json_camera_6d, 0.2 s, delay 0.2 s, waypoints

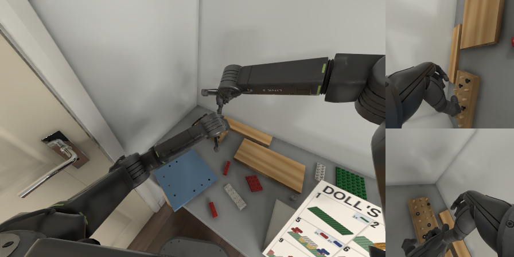R 108 -86 593, 0 68 73, 7 -73 68, 24, tips 13 13 91, 14 63 92, 5 36 62, -8 34 56, -18 33 50. L 112 12 648, -23 22 95, -90 33 -30, 24, tips 13 -13 91, 14 -63 91, 5 -36 63, -8 -34 55, -18 -33 50. Base. Camera 1344, 0 -68 -73
{"right": {"position": [0.108, -0.086, 0.593], "rotation": [-0.997, -0.057, 0.049, 0.075, -0.731, 0.678], "gripper": 0.024, "thumb": [0.013, 0.013, 0.091], "index": [0.014, 0.063, 0.092], "middle": [0.005, 0.036, 0.062], "ring": [-0.008, 0.034, 0.056], "little": [-0.018, 0.033, 0.050]}, "left": {"position": [0.112, 0.012, 0.648], "rotation": [0.377, 0.918, -0.125, -0.896, 0.328, -0.298], "gripper": 0.024, "thumb": [0.013, -0.013, 0.091], "index": [0.014, -0.063, 0.091], "middle": [0.005, -0.036, 0.063], "ring": [-0.008, -0.034, 0.055], "little": [-0.018, -0.033, 0.050]}, "base": [0.000, 0.000, 0.000]}

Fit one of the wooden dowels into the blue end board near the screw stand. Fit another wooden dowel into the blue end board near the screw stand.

{"right": {"position": [0.108, -0.131, 0.547], "rotation": [-0.998, -0.052, 0.038, 0.064, -0.727, 0.683], "gripper": 0.013, "thumb": [0.014, 0.022, 0.089], "index": [0.015, 0.053, 0.089], "middle": [0.005, 0.036, 0.062], "ring": [-0.008, 0.034, 0.055], "little": [-0.018, 0.033, 0.050]}, "left": {"position": [0.063, -0.050, 0.704], "rotation": [0.595, 0.778, -0.202, -0.762, 0.466, -0.450], "gripper": 0.013, "thumb": [0.014, -0.022, 0.090], "index": [0.015, -0.054, 0.089], "middle": [0.005, -0.036, 0.061], "ring": [-0.008, -0.034, 0.055], "little": [-0.018, -0.033, 0.050]}, "base": [0.000, 0.000, 0.000]}
